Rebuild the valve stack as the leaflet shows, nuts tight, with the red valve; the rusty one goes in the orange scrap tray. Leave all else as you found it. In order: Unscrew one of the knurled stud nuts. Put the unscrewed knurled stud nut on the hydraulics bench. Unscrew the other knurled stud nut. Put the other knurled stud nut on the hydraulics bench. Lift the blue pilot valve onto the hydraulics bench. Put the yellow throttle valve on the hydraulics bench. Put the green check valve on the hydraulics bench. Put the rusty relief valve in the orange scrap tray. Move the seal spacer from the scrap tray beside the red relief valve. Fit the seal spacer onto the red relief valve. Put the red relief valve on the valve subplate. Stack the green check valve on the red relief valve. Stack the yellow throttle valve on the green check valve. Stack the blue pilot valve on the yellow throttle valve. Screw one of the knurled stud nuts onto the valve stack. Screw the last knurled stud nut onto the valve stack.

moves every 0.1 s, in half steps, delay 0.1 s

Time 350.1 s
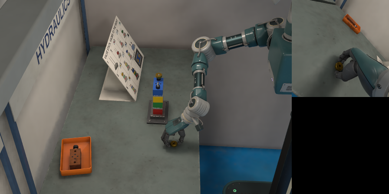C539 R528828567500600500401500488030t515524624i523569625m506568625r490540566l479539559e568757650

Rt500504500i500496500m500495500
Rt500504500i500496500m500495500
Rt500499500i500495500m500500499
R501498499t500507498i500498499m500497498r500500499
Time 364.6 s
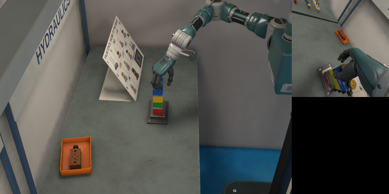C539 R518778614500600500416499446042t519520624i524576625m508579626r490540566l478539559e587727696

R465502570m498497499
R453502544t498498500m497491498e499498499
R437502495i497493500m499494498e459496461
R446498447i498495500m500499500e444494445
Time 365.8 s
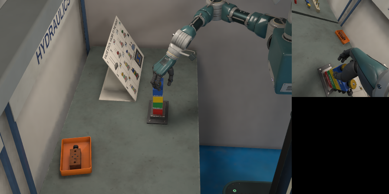C539 R518779613500600500416500446042t519519624i524576626m506576625r490540566l478539559e585726694

R466502569e519496517
R454504542m499491499e497496497
R436502494i497492500e459500461
R447500448m500499500e446502447
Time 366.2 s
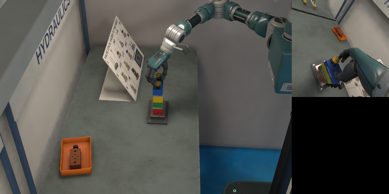C539 R508779622500600499416500446044t515518624i524577626m506576625r490540566l478539559e586726695

R482498433i500499500
R516498439m500501500
R526498446
R546498460t511505501
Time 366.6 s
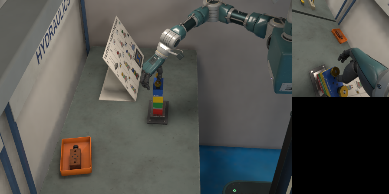C539 R506779613500600501416501446050t504511623i524576626m506576625r490540566l478539559e581726690

R580498488t515511501
R572498527t511513500
R528500556t501503500e544496544
R481500566t497499500
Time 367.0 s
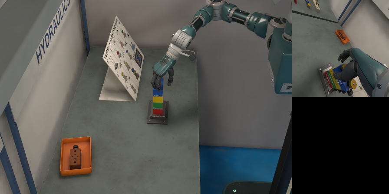C539 R518779613500600500416500446042t519519624i524576626m506577625r490540566l478539559e585726694

R463502569
R454502542m498490499
R437502495i497493499
R447498448i498495499m500499500
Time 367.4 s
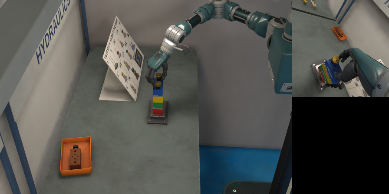C539 R510779623500600500416500446044t515518624i524578626m506576625r490540566l478539559e589726698

R482498433i500499500m500501500
R516498439e479492479
R526498446i500501500
R546496460t511505501
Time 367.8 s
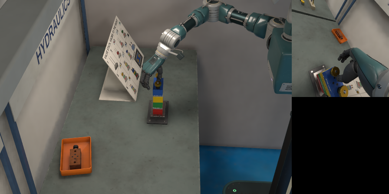C539 R506779613500600501416501446049t503513623i524576625m506576625r490540566l478539559e581726690

R581496486t518508501
R578496518t520512501
R529500552t504504500
R481500566t497499500
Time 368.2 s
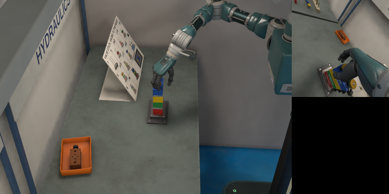C539 R519779612499600500416500446042t520519624i523576625m506576625r490540566l478539559e585725694

R465502570
R452502545t497498500m497491499e499496499
R436502497i498493500m499494499e461496463
R446498449m500499500e444494445
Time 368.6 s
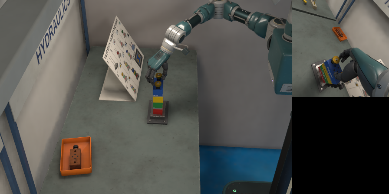C539 R510779623500600500416500446045t516518624i524578625m506576625r490540566l478539559e589726698

R482500433i500499500e459500456
R515496438
R526498446
R529498467t511504501
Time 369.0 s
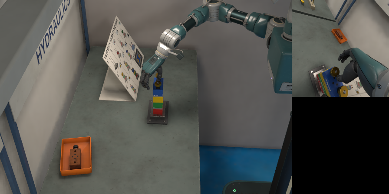C539 R506779613500600501416500446048t500513623i524576625m506576625r490540566l478539559e581725689

R536496505t519506502
R533496526t522510501
R516498525t515510500
Rt500501500
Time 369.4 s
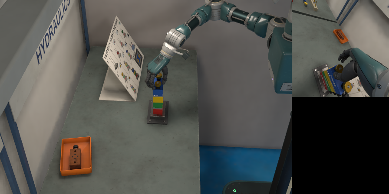C539 R512779614500600500416500446042t520519624i524576625m506576625r490540566l478539559e583725693

Rt495498500
Rt493497500
hold
hold
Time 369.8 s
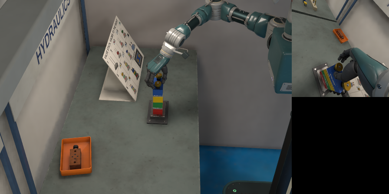C539 R511779615500600500416500446043t515518624i524576625m506576625r490540566l478539559e584725693

R506496500
R506496502
R504498501
hold
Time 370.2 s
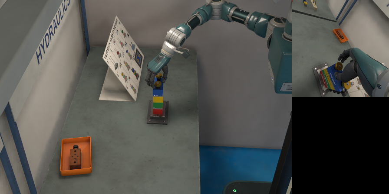C539 R512779616500600500416500446044t515518624i524576625m506576625r490540566l478539559e585725694

hold
Rt500501500m500499500
R503500497t500505500i500495500m500495500
R503502497
Rt500505500i500495500m500495500
Rt500504500i500495500m500495500
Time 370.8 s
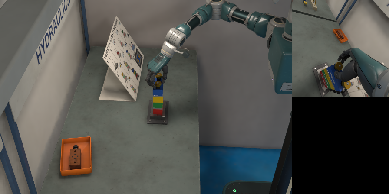C539 R512779616500600500416500446035t515522624i524572625m506571625r490540566l478539559e585725694

Rt500504500i500495500m500495500
Rt500504500i500495500m500495500
Rt500504500i500495500m500495500
Rt500504500i499500500m500500499
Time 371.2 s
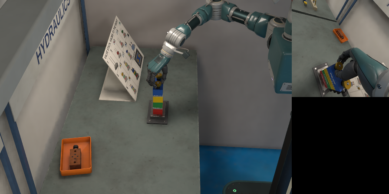C539 R512779616500600500416500446026t515526624i524567625m506567626r490540566l478539559e585725694

Rt500508498i499496499m500496498
Rt502523492i499489496m500489495r500500497l500501498
Rt504536484i498481493m499481492l501500497
R503498497500504500500t505538482i497479492m499480491r500500497l501501497
R503496497500526500500t504538482m499480491r500500497l501501498
R501496499500550500500i497479492r500500497l501501498
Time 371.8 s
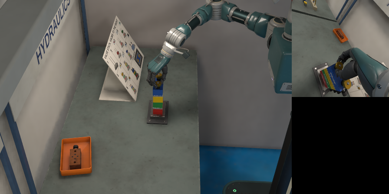C539 R512779616500600500414500448020t515530624i524565625m506565625r490540563l479540556e585725694

R501498499503564500500r500500497l500500498e482490481
R501498499503568500500t508538482i496480493m499479490r500500497l500500498
R500498500501570501500
R501498501500570500500t512538482m500479490r500501497l500501498
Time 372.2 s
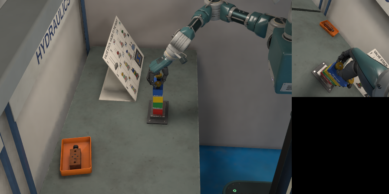C539 R512779615500600500401500489019t510530624i525563625m504565625r490540559l479540554e580724689

R501498501501570499500e465498458
R501498501501566499500
R501498501503552500500t513538481r499501499l500501499
R503498503503536500500
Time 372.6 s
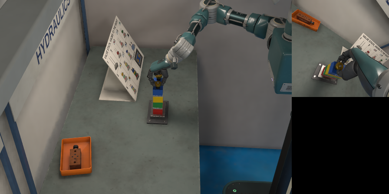C539 R512779615500600499405500530019t509530624i524563625m504564625r490541557l478541552e575724683

R504498501501526499500t516539481i497481492r500501499
R503498497500524500500i496479491m501484492r500502499
R501498496500524500500
R501498496501524499500e487494481
